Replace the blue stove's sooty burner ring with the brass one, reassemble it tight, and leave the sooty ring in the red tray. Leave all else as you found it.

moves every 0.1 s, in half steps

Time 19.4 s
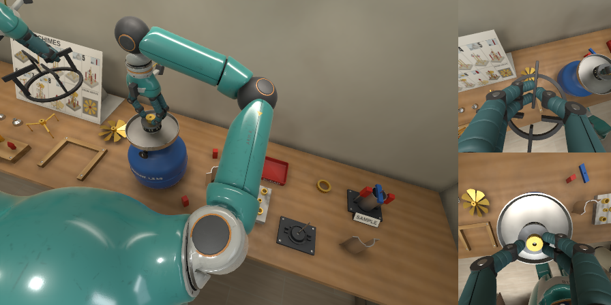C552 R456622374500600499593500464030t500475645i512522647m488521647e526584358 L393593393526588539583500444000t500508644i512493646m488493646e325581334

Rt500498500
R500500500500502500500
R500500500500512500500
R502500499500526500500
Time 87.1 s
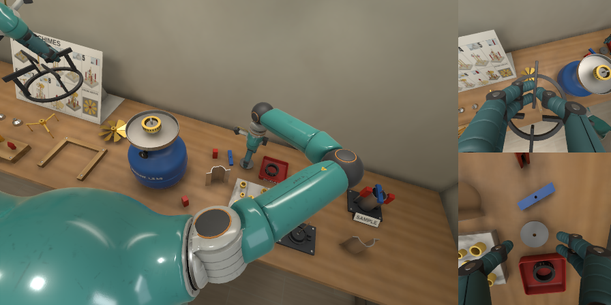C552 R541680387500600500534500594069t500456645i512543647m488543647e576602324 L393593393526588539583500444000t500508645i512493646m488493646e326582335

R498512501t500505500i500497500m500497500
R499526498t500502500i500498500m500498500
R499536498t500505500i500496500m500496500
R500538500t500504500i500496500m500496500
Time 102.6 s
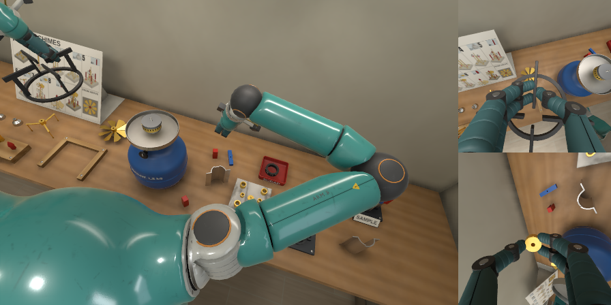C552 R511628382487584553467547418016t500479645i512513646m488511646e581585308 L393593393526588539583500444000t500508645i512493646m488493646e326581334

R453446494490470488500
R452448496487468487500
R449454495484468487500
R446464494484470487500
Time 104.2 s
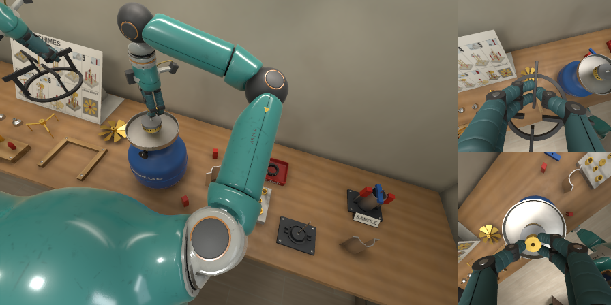C552 R457615375499600501558501419016t500479645i512513646m488511646e529575354 L393593393526588539583500444000t500508645i512493646m488493646e326582334

R483500496m500492497
hold
hold
R500500500
R500502500
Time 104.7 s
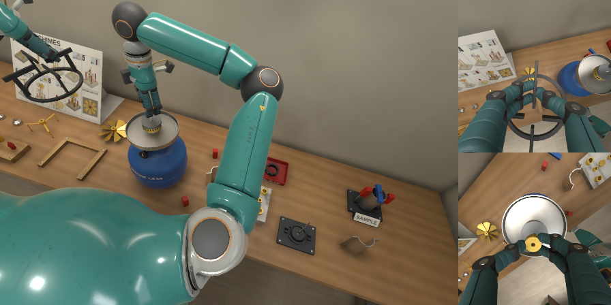C552 R456615374500600500560500420016t500479645i512513646m488512646e526575355 L393593393526588539583500444000t500508645i512493646m488493646e326582334

R500508500
R503514501
R503518501
R502518499
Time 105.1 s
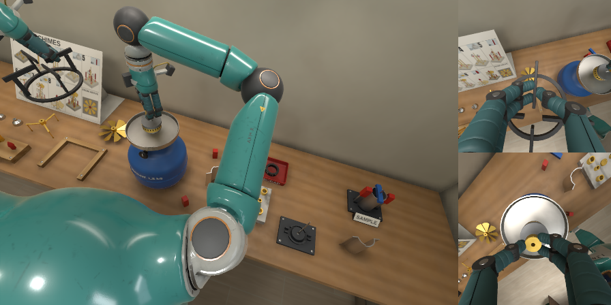C552 R456618374500600500560500420016t500479645i512513646m488512646e527577356 L393593393526588539583500444000t500508645i512493646m488493646e326582334

R502516499
R502514499
R500510500
R497508499500504500500
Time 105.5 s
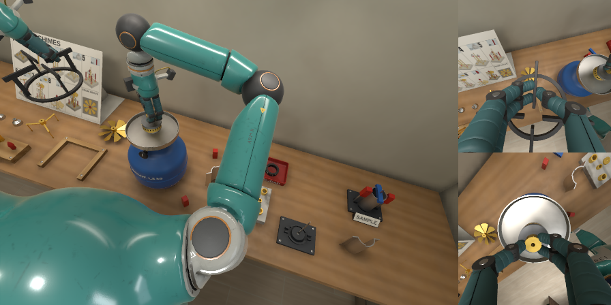C552 R457621374499600500560500420016t500479645i512513646m488511646e528578356 L393593393526588539583500444000t500508645i512493646m488493646e326582334

R497508499499528498500
R501506502499558498500e498488497
R501500502500584500500
R504498502501602502500
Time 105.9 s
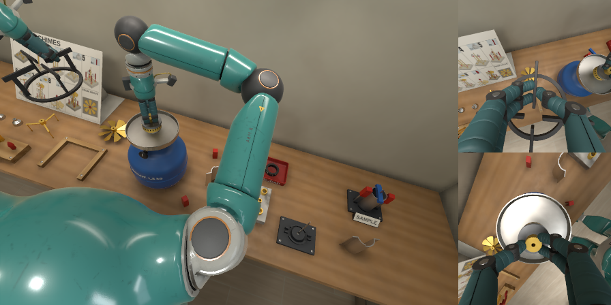C552 R456622374500600500526500403016t500479645i512513646m488512646e527577355 L393593393526588539583500444000t500508645i512493646m488493646e326581334

R504500502500610500500e503478491
R504500502500612500500
R504498502500610500500e502476489
R506500501500610500500
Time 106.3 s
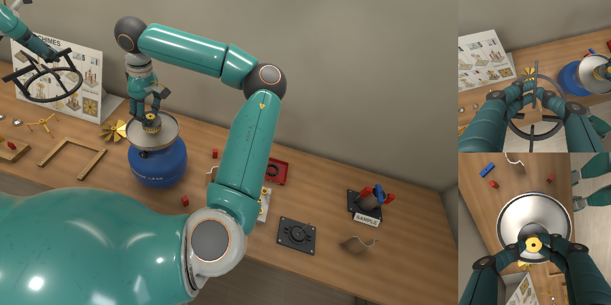C552 R456622374500600500448500414016t500479645i512513646m488513647e527572354 L393593393526588539583500444000t500508645i512493646m488493646e326582334

R506500501500612500500e500474488
R507498500498612501500
R506500498498610501500
R506500498499610498500i500489496m500489496e498474487
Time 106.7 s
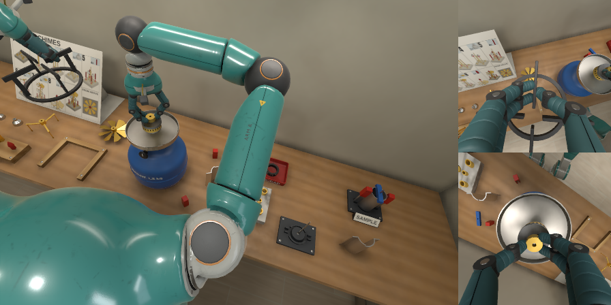C552 R456622375499600500402499479016t500480645i512514646m488513647e528568352 L393593393526588539583500444000t500508645i512493646m488493646e326582334

R506500498499610498500
R505500497500610500500e497472485
R505500497498610501500
R505500497498612501500 Lt500467477m500531479
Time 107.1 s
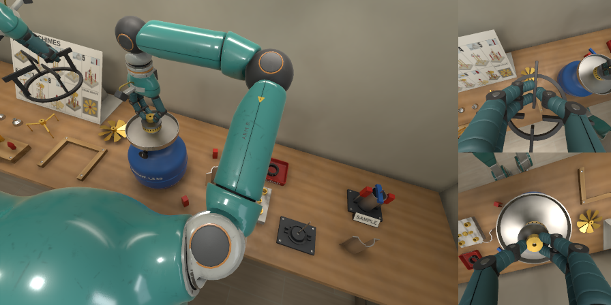C552 R456622375500600500417499556016t500481645i512514647m488513647e527562349 L393593393526588539583500444000t500508645i512493646m488493646e326582334

R503500498497612499500e495472484
R503500498499612498500
R503500498500610500500
R503500498500610500500e492472481
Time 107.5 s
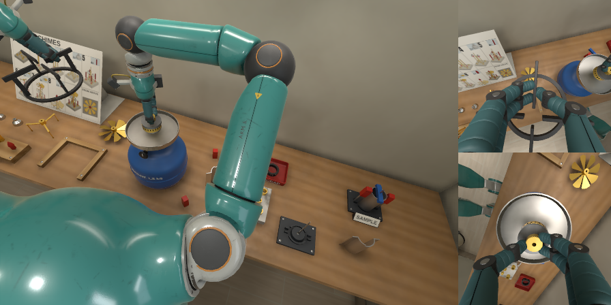C552 R456622375500600500484500599016t500480645i512514647m488513647e525557346 L393593393526588539583500444000t500508645i512493646m488493646e326581334

R503500498498612501500
R502500496498610501500e495486492
R503500498500612500500
R502500499500610500500e497498499
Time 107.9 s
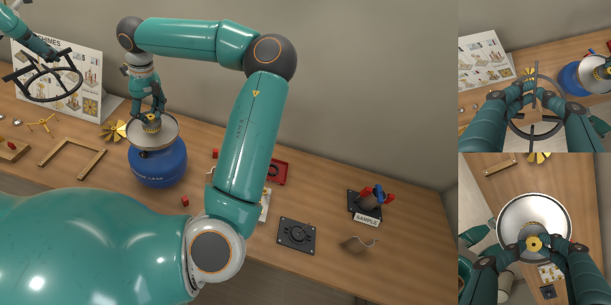C552 R456622375500600500561500579016t500479645i512513646m488512647e524553343 L393593393526588539583500444000t500508645i512493646m488493646e326581334

R501500497498610501500
R502500499498606501500
R500500500500594500500
R500500500500576500500t500509497i500493497m500494498e487478484
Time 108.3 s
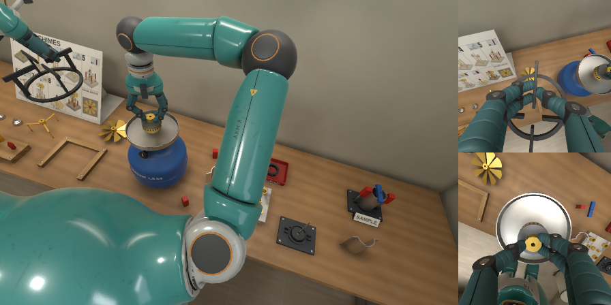C552 R456622374500600500599500515016t500479645i512513646m488512646e523551342 L393593393526588539583500444000t500508645i512493646m488493646e326582334

R501500502500546500500t500503499i500498499m500498499
R501498502t500499500i500501500m500501500
R501498502500504500500t500498500i500502500m500502500
Rt500497500i500504500m500503500
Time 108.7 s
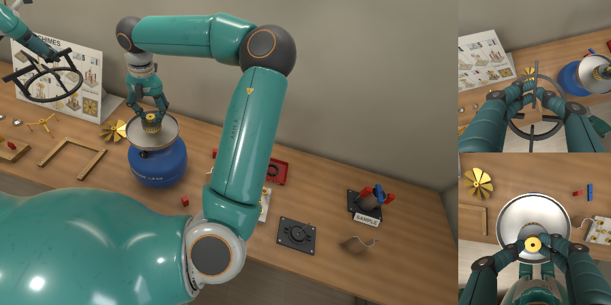C552 R456622374500600500600500494020t500477646i512514646m488513647e521549340 L393593393526588539583500444000t500508645i512493646m488493646e326582334

Rt500497500i500505500m500504500
Rt500494500i500510500m500511500
Rt500496500
Rt500500499
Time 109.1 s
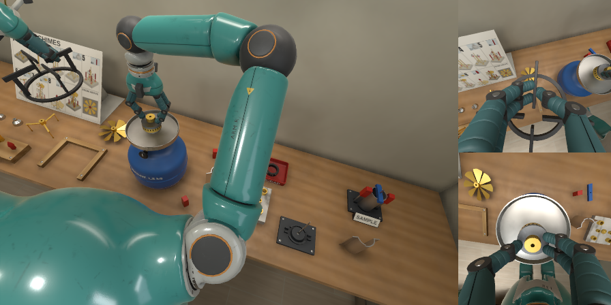C552 R456622374500600500600500494034t500471646i512522646m488522647e522549340 L393593393526588539583500444000t500508645i512493646m488493646e326582334

R499500498500496500500t500503500
R499500498500488500500
R497500499500474500500
R497500499500448500500
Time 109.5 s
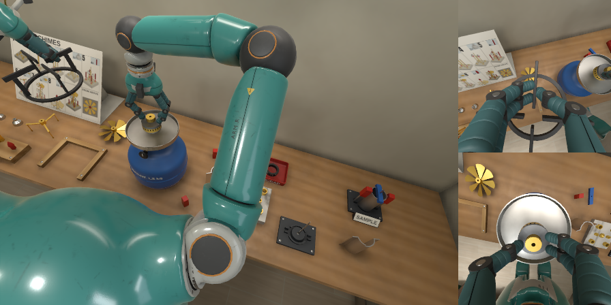C552 R456622374500600500600500504033t500474646i512525646m488525647e522550341 L393593393526588539583500444000t500508645i512493646m488493646e326582334

R500500500500422500500
R500500500500406500500e511520514
R502500499502398499500
R500500500502396499500
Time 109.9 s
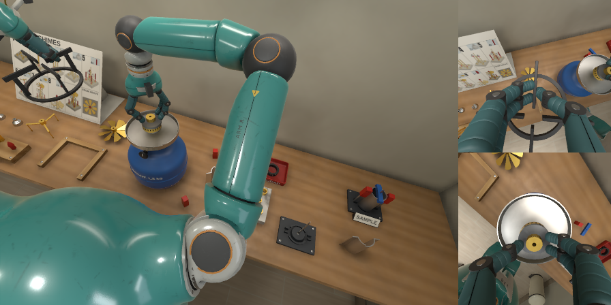C552 R456622374500600500577500564033t500474646i512525646m488525647e524554344 L393593393526588539583500444000t500508645i512493646m488493646e326581334

R500500500500394500500e508526516
R500500500500394500500
R499500498500394500500
R501500497499394498500e504524514
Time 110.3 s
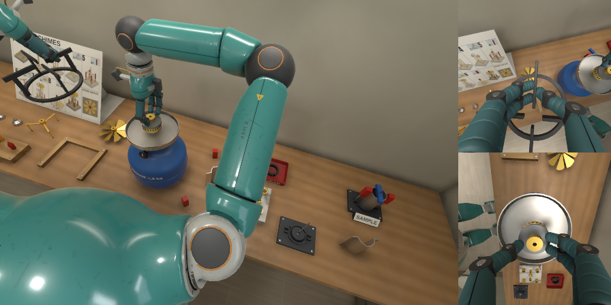C552 R456622374500600500509500600033t500474646i512525646m488525647e526560348 L393593393526588539583500444000t500508645i512493646m488493646e326582334

R500500500502394499500
R500500500502394499500
R500500500500394500500e503522512
R500500500500394500500
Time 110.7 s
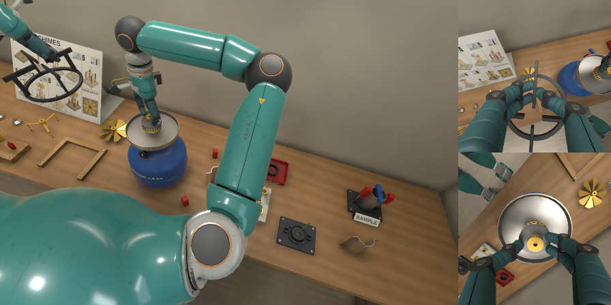C552 R456622374500600500436500577033t500474646i512525646m488525647e527565350 L393593393526588539583500444000t500508645i512493646m488493646e326581334

R499500498500394500500
R499502498501394497500e499520510
R500500500502394499500
R500500500500394500500
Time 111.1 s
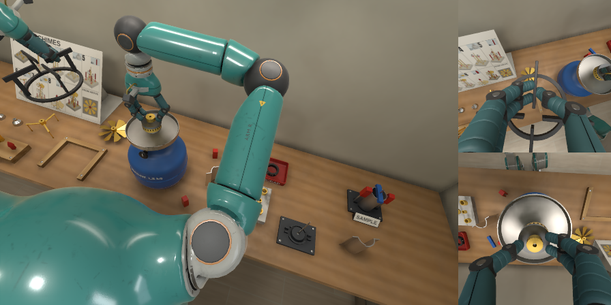C552 R456622374500600500400500508033t500474646i512525646m488525647e527570353 L393593393526588539583500444000t500508645i512493646m488493646e326581334

R500500500500396500500e503520508
R500500500500394500500
R500498500502392499500
R500500500502394499500e498520508
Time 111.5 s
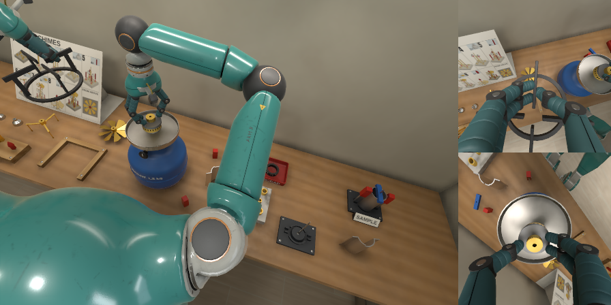C552 R456622374500600500424500435033t500474646i512525646m488525647e527575355 L393593393526588539583500444000t500508645i512493646m488493646e326581334

R500500500502394499500
R499500498500396500500e495518508
R499500498499394498500
R500500500502394499500e494514506
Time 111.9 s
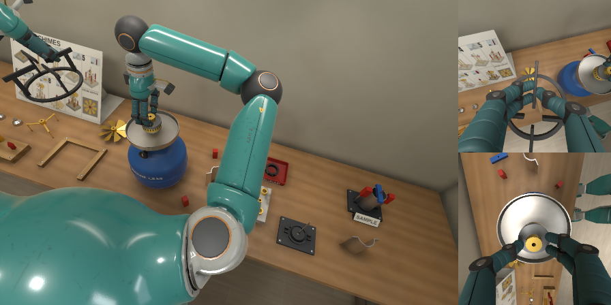C552 R456622374500600500491500400033t500474646i512525646m488525647e527579356 L393593393526588539583500444000t500508645i512493646m488493646e326581334

R500500500502392499500t500504500i500496500m500495500
R502502499500394500500t500505500
R500502500500398500500t500505500i500496500m500495500e501516504
R500502500500410500500t500505500i500496500m500494500
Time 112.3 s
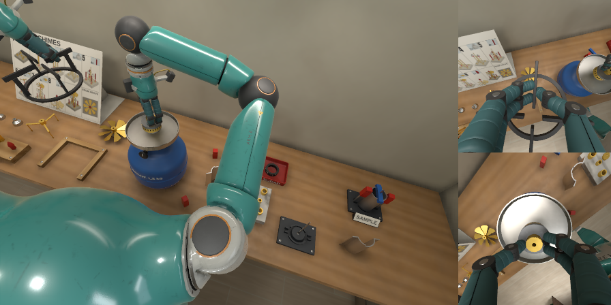C552 R456622374500600500564500423025t500478646i512521646m488521647e526583358 L393593393526588539583500444000t500508645i512493646m488493646e326581334

R499502498502426499500t500501500i500496500m500495500
R502502499502458499500i500496501m500494500
R502500499500484500500t500499500i500496501m500494500
Ri500495500m500494500
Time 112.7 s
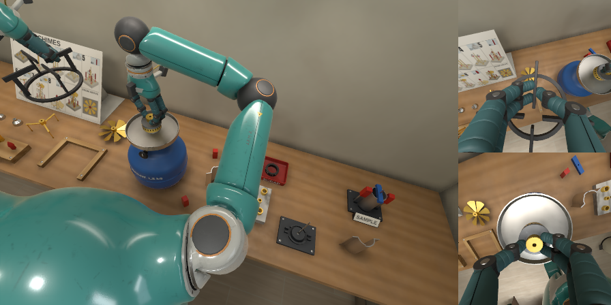C552 R456622374500600500587500450020t500479646i512517647m488515647e526585358 L393593393526588539583500444000t500508645i512493646m488493646e326581334

R500500500500502500500i500494500m500500499
R500500500500528500500t500502499i500498499m500498499
R498500501500558500500t500508498i500496498m500494498e503482493
R500500500500584500500t500511496i500493497m500490497e507458486
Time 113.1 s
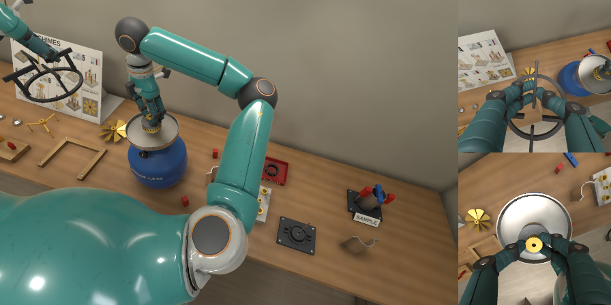C552 R456622374500600500574500433018t500479646i512515647m488514647e526583358 L393593393526588539583500444000t500508645i512493646m488493646e326582334

R500500500500602500500
R500500500500608500500e505472490
R500500500499610503500t500510497
R502500499501612502500i500493497
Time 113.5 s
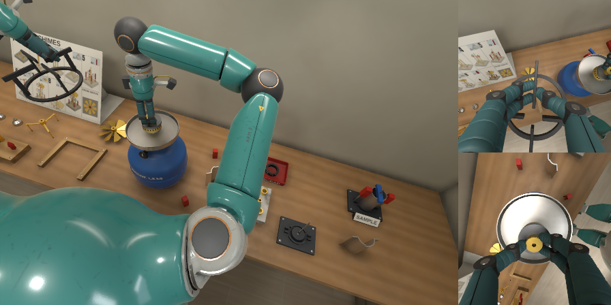C552 R456622374500600500507500400017t500480645i512514647m488513647e527576355 L393593393526588539583500444000t500508645i512493646m488493646e326581334

R502500499500612500500i500492497m500490496e502480492
R502500499498610501500t500511496
R503500501498610501500t500513495i500492497m500489496e500472488
R503500501498610501500i500491497
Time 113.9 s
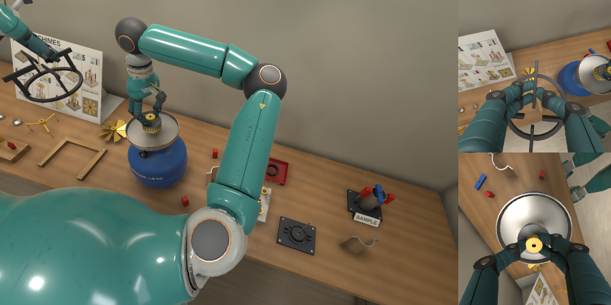C552 R456622374500600500431500427016t500480645i512514646m488513647e527572353 L393593393526588539583500444000t500508645i512493646m488493646e326581334

R502500499500610500500
R503500498500610500500
R503500498498610501500
R502500496498612501500
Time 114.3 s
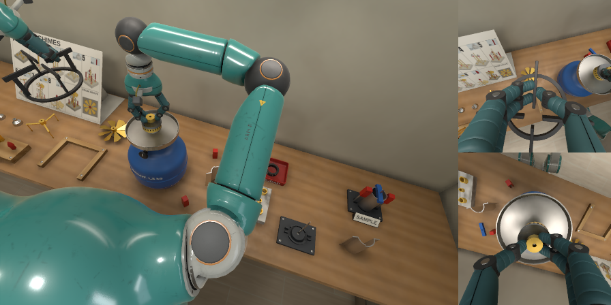C552 R456622375500600500400500500016t500481645i512514647m488513647e527568352 L393593393526588539583500444000t500508645i512493646m488493646e326581334

R502500496499610498500
R501500497499610498500e494474487
R501500497498610501500
R501500497498610501500e497474485
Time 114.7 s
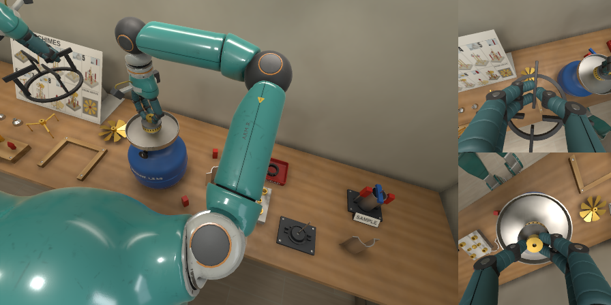C552 R456622375500600500432500573016t500481645i512514647m488514647e527564349 L393593393526588539583500444000t500508645i512493646m488493646e326582334

R501500497498610501500
R501500497500610500500
R501500497500612500500e492470484
R501500497500612500500i500490496m500488495
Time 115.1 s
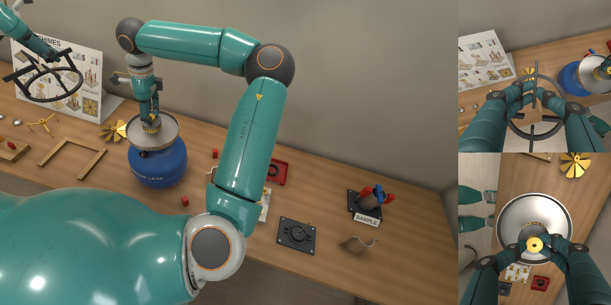C552 R456622375500600500507500600016t500481645i512514647m488513647e525558346 L393593393526588539583500444000t500508645i512493646m488493646e326582334

R501500497498610501500
R502500499498608501500e489474483
R500500500500610500500e492482488
R499500498500610500500e499498498
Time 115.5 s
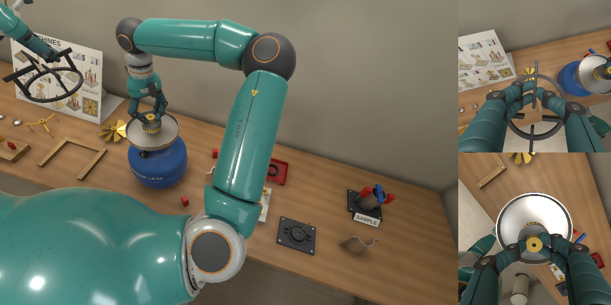C552 R456623374500600500577500564016t500480645i512514647m488513647e523553343 L393593393526588539583500444000t500508645i512493646m488493646e326581334

R500500500498608501500
R500500500498594501500
R500500500500576500500t500509497i500493497m500492497
R500498500500544500500t500503499i500498499m500497499
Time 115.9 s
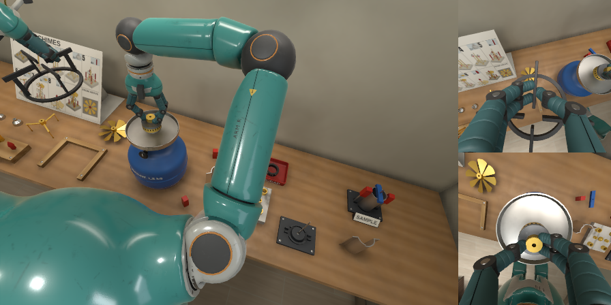C552 R456623374500600500600500500016t500480645i512514646m488513647e522551342 L393593393526588539583500444000t500508645i512493646m488493646e326581334

R500498500500518500500t500499500i500501500m500501500
Rt500498500i500502500m500502500
Rt500497500i500503500m500503500
Rt500496500i500504500m500504500
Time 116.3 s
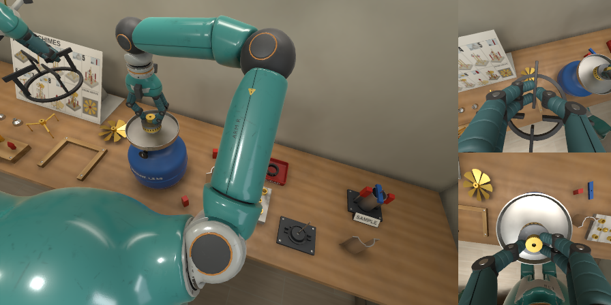C552 R456622374500600500600500492021t500477645i512516647m488515647e522551342 L393593393526588539583500444000t500508645i512493646m488493646e326581334

Rt500494500i500509500m500511500
Rt500497500m500509500
Rt500499500
R500500500500498500500t500501500i500502500
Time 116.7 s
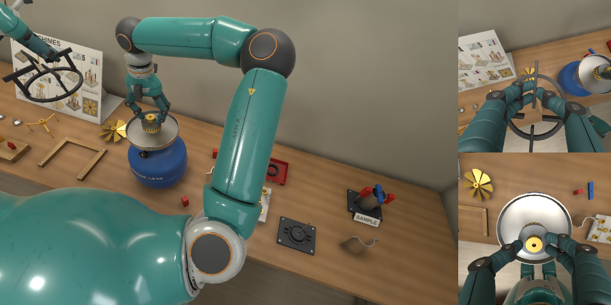C552 R456622374500600500600500492034t500473646i512524647m488525647e522551342 L393593393526588539583500444000t500508645i512493646m488493646e326581334

R500498500500488500500
R500496500500474500500
R500498500502448499500e506508506
R502500499502422499500
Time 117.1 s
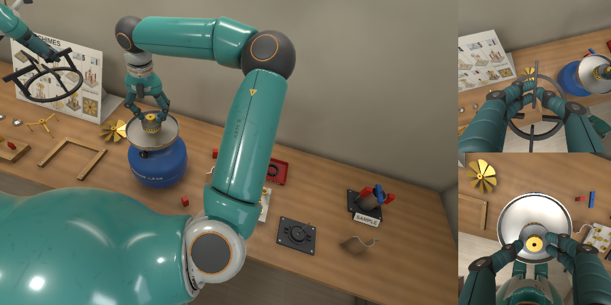C552 R456622374500600500599500513034t500474646i512525647m488525647e523552343 L393593393526588539583500444000t500508645i512493646m488493646e326581334

R502500499500404500500e511522514
R500500500500398500500
R500500500500394500500
R500500500500394500500e507524515
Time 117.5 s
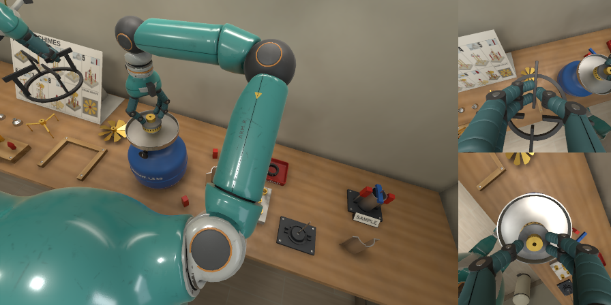C552 R456622374500600500565500576034t500474646i512525647m488525647e525558346 L393593393526588539583500444000t500508645i512493646m488493646e326581334

R500500500500392500500
R499500498502392499500
R500500500502392499500e503522512
R500500500500394500500
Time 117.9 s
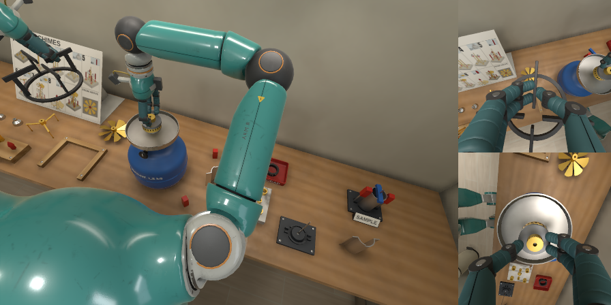C552 R456622374500600500490500600034t500474646i512525647m488525647e527563349 L393593393526588539583500444000t500508645i512493646m488493646e326581334

R499500498500394500500
R499500498500394500500e502520511
R500500500502392499500
R500500500502392499500
